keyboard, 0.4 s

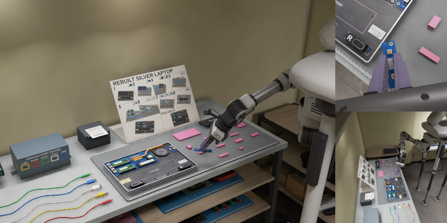R 147 879 1452, -56 82 11, 20 0 98, 10. Base. Camera 962, 0 44 90, 100 0 0

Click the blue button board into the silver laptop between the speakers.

> a73 f2 s53 q17 x10
